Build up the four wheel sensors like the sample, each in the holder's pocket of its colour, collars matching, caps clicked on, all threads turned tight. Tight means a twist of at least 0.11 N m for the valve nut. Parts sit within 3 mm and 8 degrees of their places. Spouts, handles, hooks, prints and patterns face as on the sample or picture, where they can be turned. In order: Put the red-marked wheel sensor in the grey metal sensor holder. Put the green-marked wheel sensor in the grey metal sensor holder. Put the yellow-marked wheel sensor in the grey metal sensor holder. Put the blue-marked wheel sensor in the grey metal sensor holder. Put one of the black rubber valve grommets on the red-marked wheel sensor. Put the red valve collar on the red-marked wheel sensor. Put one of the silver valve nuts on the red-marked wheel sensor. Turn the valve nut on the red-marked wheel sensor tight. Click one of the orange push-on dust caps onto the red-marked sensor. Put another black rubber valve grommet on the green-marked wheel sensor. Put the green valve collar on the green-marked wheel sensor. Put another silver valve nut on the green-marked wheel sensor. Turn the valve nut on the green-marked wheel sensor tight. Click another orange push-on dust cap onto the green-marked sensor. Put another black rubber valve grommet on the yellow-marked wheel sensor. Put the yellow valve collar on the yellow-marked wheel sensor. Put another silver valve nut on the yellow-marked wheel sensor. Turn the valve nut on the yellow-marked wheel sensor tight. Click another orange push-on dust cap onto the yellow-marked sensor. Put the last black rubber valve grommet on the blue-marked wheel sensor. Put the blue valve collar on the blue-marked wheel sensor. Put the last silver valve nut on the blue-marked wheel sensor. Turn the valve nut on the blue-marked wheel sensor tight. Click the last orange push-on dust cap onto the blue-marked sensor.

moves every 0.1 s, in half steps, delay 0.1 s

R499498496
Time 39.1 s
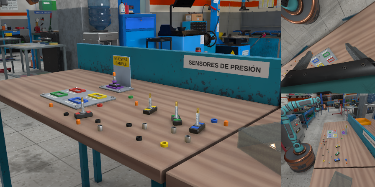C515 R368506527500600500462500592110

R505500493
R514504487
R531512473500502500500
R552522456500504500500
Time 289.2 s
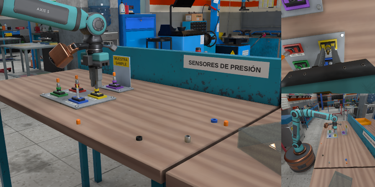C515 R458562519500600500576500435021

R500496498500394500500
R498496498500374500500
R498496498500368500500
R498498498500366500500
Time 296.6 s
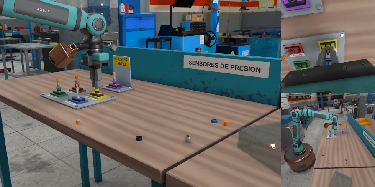C515 R458562519500600500576500435014

hold
hold
R500496498502474500500
R500496498500432500500
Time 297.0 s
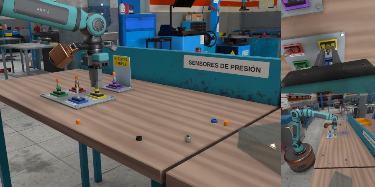C515 R458562519500600500576500435022

R500498498500392500500
R500498498500372500500
R500498498500366500500
R500496498500366500500
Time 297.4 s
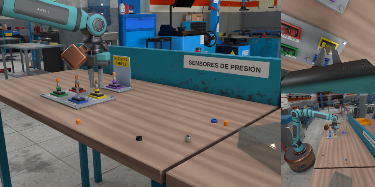C515 R458562519500600500600500493022

R498496498500366500500
R498496498500368500500
R498498498502368498500
R500498498502368498500
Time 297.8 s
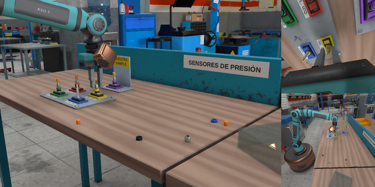C515 R458562519499600500573501569022

R500498498502366500500
R500496498500366500500
R500496498500366500500
R500496498502368500500
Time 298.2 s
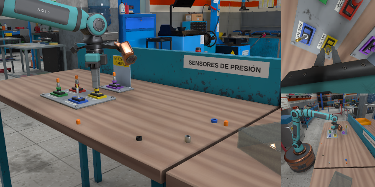C515 R458562519499600499499501600022

R500496498502368500500
R499498496502366500500
R497498496502366500500
R498496498502366500500
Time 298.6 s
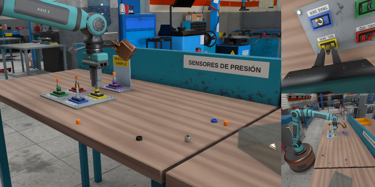C515 R458562519500600500426500567022

R500496498500368500500
R500496498500368500500
R500498498500368500500
R500496498500366502500
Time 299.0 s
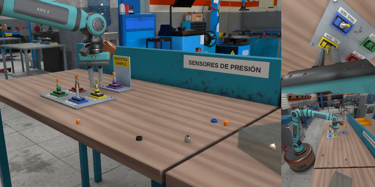C515 R458562519500600500400500492022

R500496498500366502500
R500496498500366502500
R497498496500368500500
R497498496500368500500
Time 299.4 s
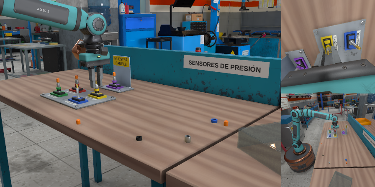C515 R458562519500600500431500428022

R498498498500366500500
R500496498500366500500
R500496498500390500500
R500496498500436500500
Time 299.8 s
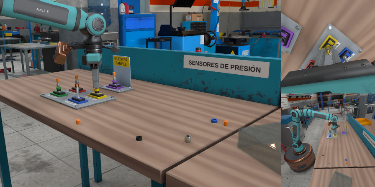C515 R458562519500600500506500400022

hold
R500498498498496500500
hold
hold
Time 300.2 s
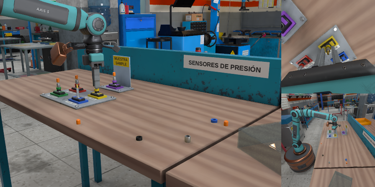C515 R458562519500600500534500406022

R498496498500500500478
hold
hold
hold
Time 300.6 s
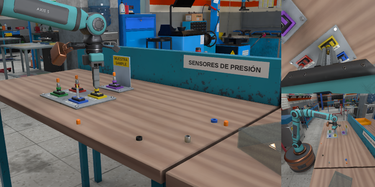C515 R458562519500600500534500406012

R499498496500524500500
R499498496500568500500
R500498498500608500500
R500498498500628500500
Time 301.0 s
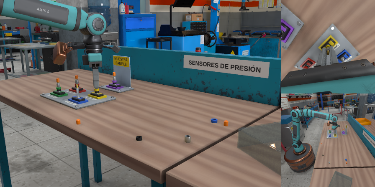C515 R458562519500600500511500401012

R500498498502634500500
R500498498502634500500
R499498496502632500500
R499498496500632500500
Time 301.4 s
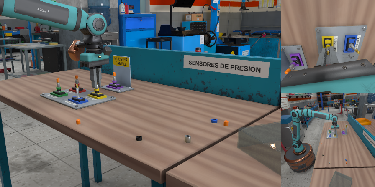C515 R458562519500600500435499424012

R497498496500632498500
R498498498500634498500
R498498498500634498500
R498498498500634500500
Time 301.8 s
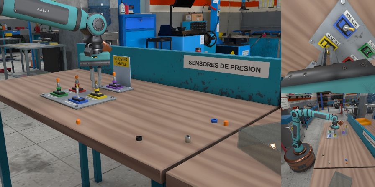C515 R458562519500600500400500496012

R497498496500634500500
R497498496500632500500
R497498496500632500500
R497498496500632500500
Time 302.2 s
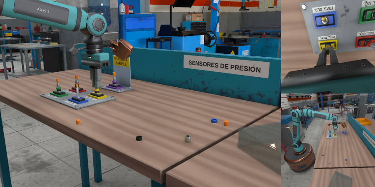C515 R458562519500600501429499571012

R497498496498634500500
R497498496498634500500
R498498498498634500500
R498498498498634500500
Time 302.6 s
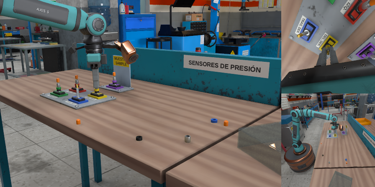C515 R458562519500600501504499600012

R498498498498632502500
R499498496500632502500
R499498496500632502500
R499498496500634500500
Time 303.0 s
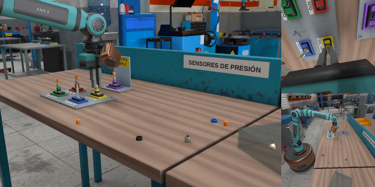C515 R458562519500600500575500566012

R498498498498634502500
R498498498500634502500
R498498498500634502500
R500498498500634502500
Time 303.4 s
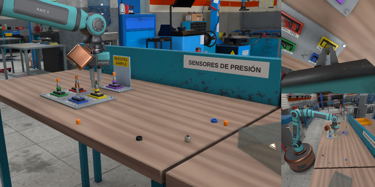C515 R458562519500600500599500489012

R500498498500608502500
R500498498500564502500
hold
hold
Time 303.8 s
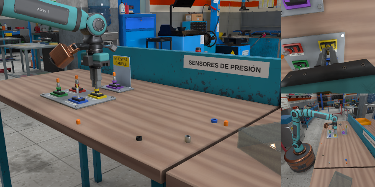C515 R458562519500600500577500436012

hold
hold
R498498498500500500510
R498498498500500500509
hold
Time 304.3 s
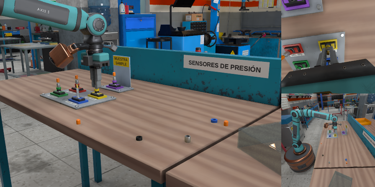C515 R458562519500600500576500435012

R499498496
R499498496500476500500
R500498498500434500500
R500496498502396500500
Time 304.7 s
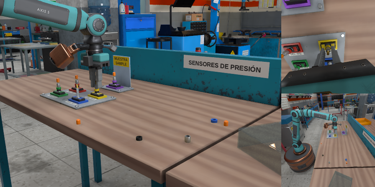C515 R458562519500600500578500438021

R500496498502376500500
R500496498500370500500
R498496498500368498500
R498498498500368498500
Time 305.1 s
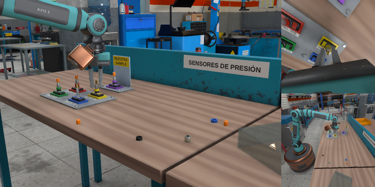C515 R458562519499600500599501512021

R498496498502370498500
R500496498500370500500
R500496498500370500500
R500498498500370500500
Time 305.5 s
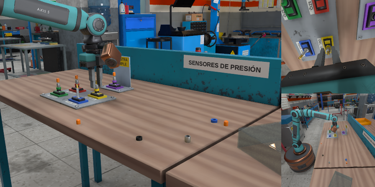C515 R458562519499600500560501580021

R500498498502370500500
R499498496502370500500
R499496496502370500500
R497496496502370500500
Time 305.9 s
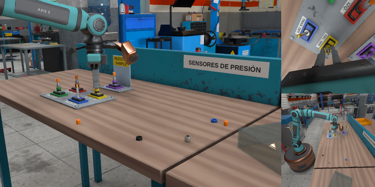C515 R458562519499600500484500599021

R498496498502370500500
R498498498502370500500
R500498498502368500500
R500496498502368500500
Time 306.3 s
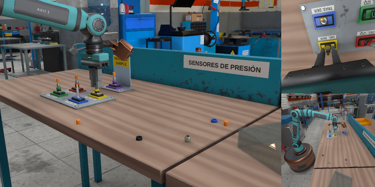C515 R458562519500600500418500557021

R500496498500370500500
R500496498500370500500
R500498498500370500500
R500498498500370502500
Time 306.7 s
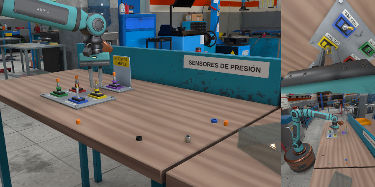C515 R458562519500600500402500480021

R499496496500370502500
R500496498500370502500
R500496498500370500500
R498498498500394500500
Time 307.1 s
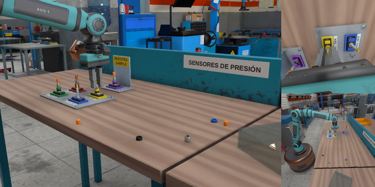C515 R458562519500600500438500421021

R498498498500436500500
hold
hold
hold
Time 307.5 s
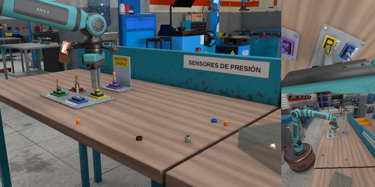C515 R458562519500600500482500402021

hold
R499496496500500500479
hold
hold
hold
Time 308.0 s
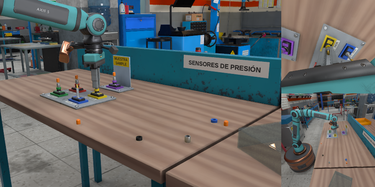C515 R458562519500600500482500402012

R500498498500524500500
R500498498500568500500
R500498498500606500500
R500498498500624500500
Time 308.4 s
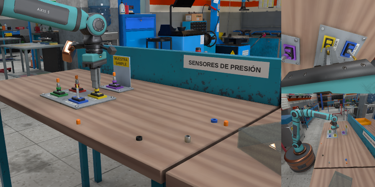C515 R458562519500600500459499409012

R500498498502628498500
R500498498500630498500
R498498498500630498500
R498498498500630500500
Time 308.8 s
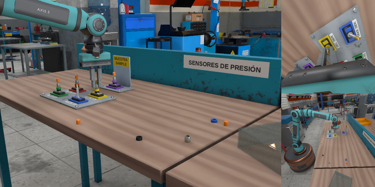C515 R458562519499600500406499465012

R497498496500630498500
R499498496500632498500
R499498496500632498500
R497498496500630500500
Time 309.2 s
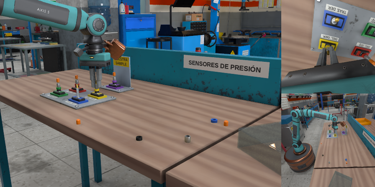C515 R458562519500600500406500534012

R497498496500630500500
R497498496498630500500
R497498496498630500500
R497498496498630502500
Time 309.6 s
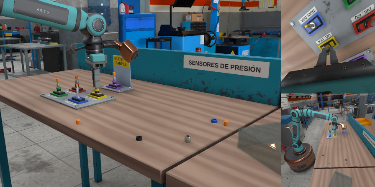C515 R458562519500600501459499591012

R497498496498630502500
R498498498498630502500
R498498498498630502500
R498498498498630502500
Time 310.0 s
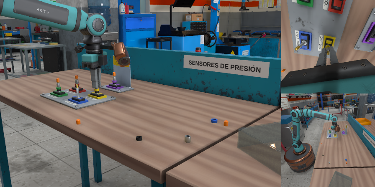C515 R458562519500600501537499593012

R497498496500632502500
R497498496500632502500
R498498498500630502500
R498498498500630502500
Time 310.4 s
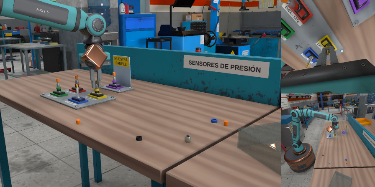C515 R458562519501600501596499527012

R498498498500630502500
R500498498500630502500
R500498498500606502500
R500498498500564502500
